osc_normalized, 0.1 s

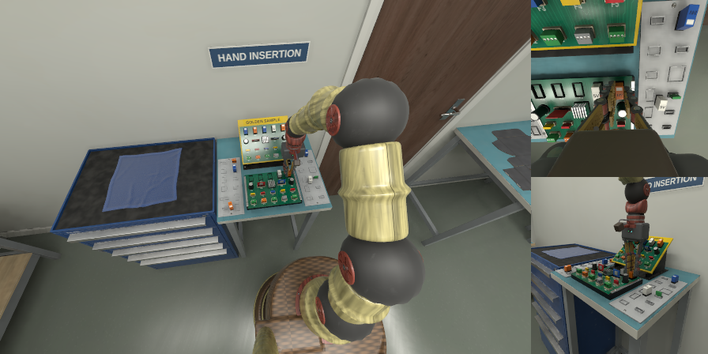R 577 32 55, 0 0 -100, 6 -100 0, 15. Camera 46 186 821, 55 -4 -83, -8 -100 0

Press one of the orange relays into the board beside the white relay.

[0.003, 0.001, -0.002, 0.000, 0.000, 0.000, 0.89]
